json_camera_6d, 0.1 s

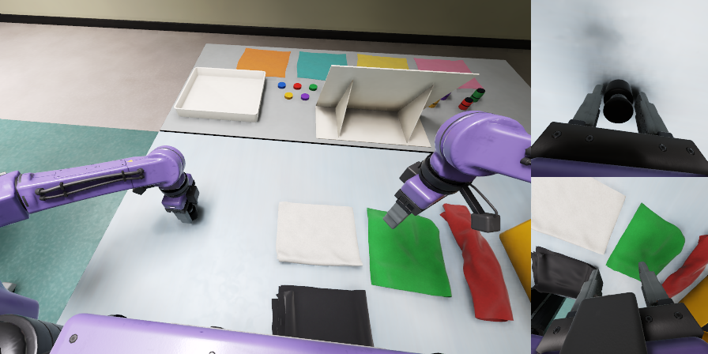R 287 75 490, 0 59 81, 87 -39 29, 59. L -223 97 687, 0 58 81, 10 -81 58, 52. Base. Head 6 54. Camera 644, 0 -58 -81
{"right": {"position": [0.287, 0.075, 0.490], "rotation": [-0.487, -0.708, 0.512, 0.873, -0.395, 0.285], "gripper": 0.059}, "left": {"position": [-0.223, 0.097, 0.687], "rotation": [-0.995, -0.085, 0.060, 0.104, -0.810, 0.577], "gripper": 0.052}, "base": [0.000, 0.000, 0.000], "head": [0.100, 0.950]}

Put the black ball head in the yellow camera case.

{"right": {"position": [0.287, 0.075, 0.490], "rotation": [-0.487, -0.708, 0.512, 0.873, -0.395, 0.285], "gripper": 0.059}, "left": {"position": [-0.223, 0.096, 0.686], "rotation": [-0.995, -0.084, 0.060, 0.103, -0.810, 0.577], "gripper": 0.046}, "base": [0.000, 0.000, 0.000], "head": [0.100, 0.951]}
